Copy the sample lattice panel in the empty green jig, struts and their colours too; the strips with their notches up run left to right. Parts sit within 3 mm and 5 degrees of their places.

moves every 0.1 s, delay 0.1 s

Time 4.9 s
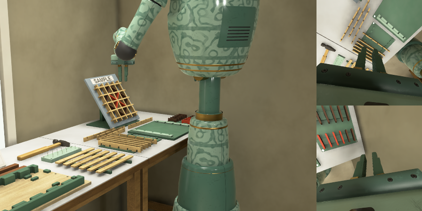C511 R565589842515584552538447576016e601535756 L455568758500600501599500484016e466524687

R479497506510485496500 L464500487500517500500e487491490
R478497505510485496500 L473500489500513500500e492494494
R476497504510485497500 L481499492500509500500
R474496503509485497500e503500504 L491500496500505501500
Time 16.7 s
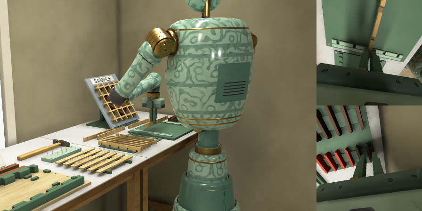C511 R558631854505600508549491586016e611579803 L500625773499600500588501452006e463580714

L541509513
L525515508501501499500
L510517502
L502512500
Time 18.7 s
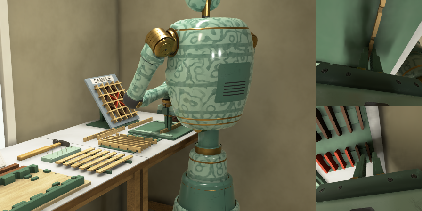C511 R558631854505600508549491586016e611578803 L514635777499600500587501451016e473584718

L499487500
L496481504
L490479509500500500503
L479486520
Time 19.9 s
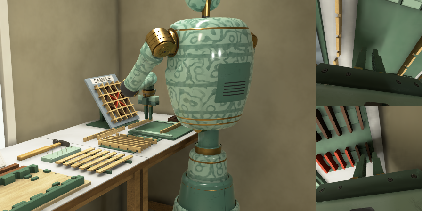C511 R558631854505600508549491586016e611579803 L483627807499600499586500449015e469570738

L469506531501501500500
L477509522
L486511513
L494508505
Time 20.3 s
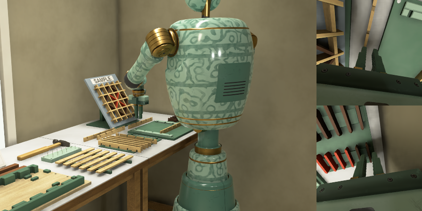C511 R558631854505600508549491586016e611579803 L472630818500600499585499448015e473562747

hold
L500501500501500501500
L500500500
hold
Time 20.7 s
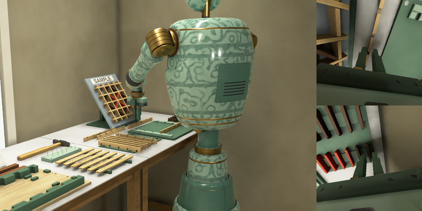C511 R558631854505600508549491586016e611579803 L471632819499600500585501448015e474562748

L500504499
L501508499501500500500
L501511500
L500512500
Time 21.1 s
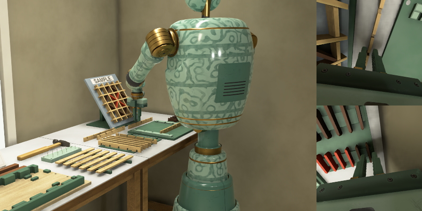C511 R558631854505600508549491586016e611579803 L471634819499600501585501448015e475563748

L500509500
L500505500500500501485
L500503500
hold
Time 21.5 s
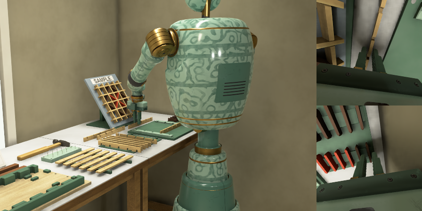C511 R558631854505600508549491586016e611579803 L471638819498600501585502448006e477562749

hold
L500499499
L500494499
L501486499
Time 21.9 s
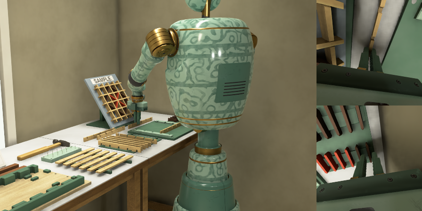C511 R558631854505600508549491586016e611579803 L471637819498600501585502448006e476563748

L504476496
L509470490
L520476478500500499500
L530486466499499499500
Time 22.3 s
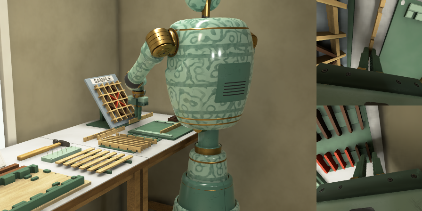C511 R558631854505600508549491586016e611579803 L474627816498600502585503448006e469567741

L535494460e490519471
L537497460499499499500
L538499460
L537501460498499499500
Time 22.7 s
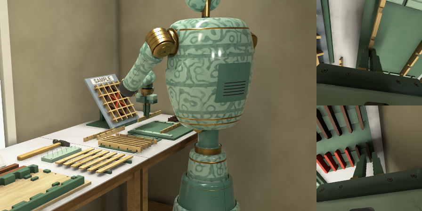C511 R558631854505600508549491586016e611578803 L489624800498600502586503449006e466575729

L535505462
L531510466499499499500
L520515478
L509517490
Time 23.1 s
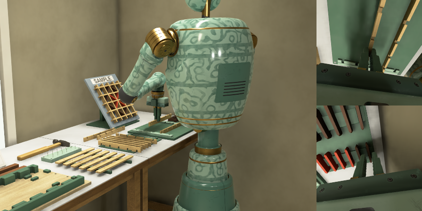C511 R558631854505600508549491586016e611578803 L502627785499600501587501450006e468580721

L503511498
hold
L500500499
hold
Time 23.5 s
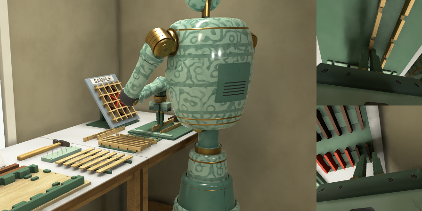C511 R558631854505600508549491586016e611578803 L504631784499600501587501450006e468581720

hold
L500500500
L500501500499500501500
L500502499497500502500
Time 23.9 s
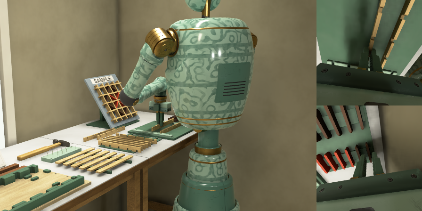C511 R558631854505600508549491586016e611578803 L503632784499600500587501450006e469581720

L500503499
L501503501
L501504502
L501505501502500499500
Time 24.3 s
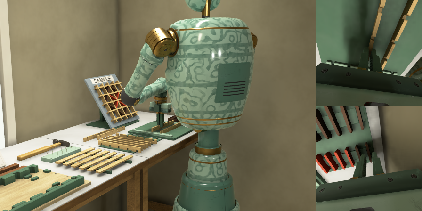C511 R558631854505600508549491586016e611578803 L503633784498600498587501450006e470581721

L500505500
L500504500501500499500
L500503500
hold
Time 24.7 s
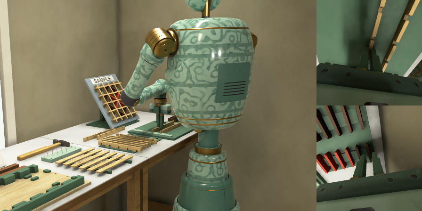C511 R558631854505600508549491586016e611578803 L503635784499600500587501450006e469582720

hold
L500501500500500500510
L500499500500500500506
L500494499
L499487499
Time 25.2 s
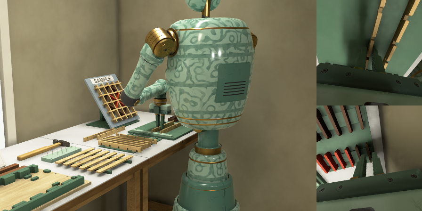C511 R558631854505600508549491586016e611578803 L503634784499600500587501450012e469581720

L495480498e495497500
L488478497500500500504
L473485492
L458495488
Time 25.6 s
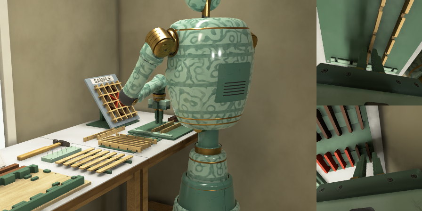C511 R558631854505600508549491586016e611578803 L500626783499600501587501450016e464579718

L451500486
L451500485
L451500485
L451501486e482492475
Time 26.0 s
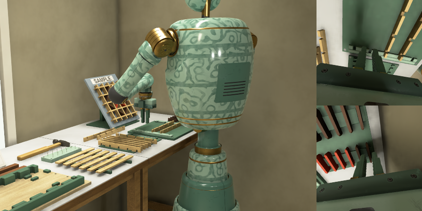C511 R558631854505600508549491586016e611578803 L479626777499600501587501450016e453575707

L450500486e485492476
L451500485
L451500485
L451501486
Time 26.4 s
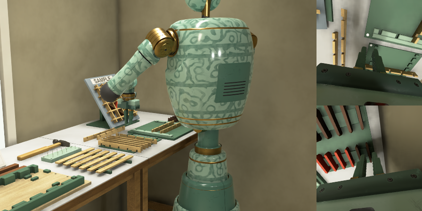C511 R558631854505600508549491586016e611578803 L457626770499600500587501450016e446570697

L453504487
L457508488
L470511491
L484512494
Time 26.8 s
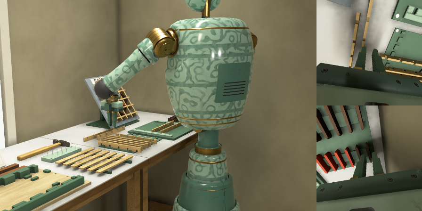C511 R558631854505600508549491586016e611578803 L439628765499600500587501450016e443567693

L493508497
L498503499
hold
hold
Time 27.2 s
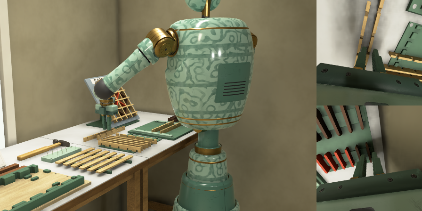C511 R558631854505600508549491586016e611578803 L435632764499600500587501450016e444568692

hold
hold
L501499500
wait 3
L501504500501499500500
L501508500
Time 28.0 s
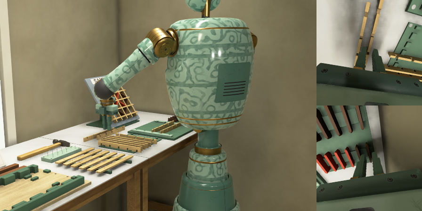C511 R558631854505600508549491586016e611578803 L435632764499600501587501451016e444568692

L500511499
L500512499
L500509499
L500505500500500500484
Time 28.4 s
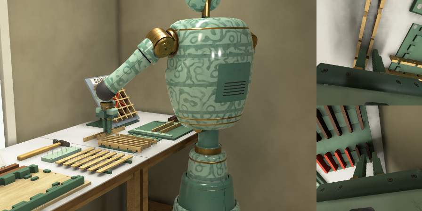C511 R558631854505600508549491586016e611579803 L435637764499600501587501451016e445570692

L500503500
hold
hold
L501500499
L501495499
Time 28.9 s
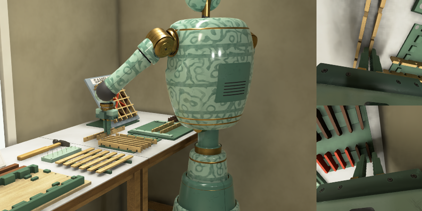C511 R558631854505600508549491586016e611578803 L435637764499600501587501451006e445570693

L501488500
L502478501
L506472503
L521475509
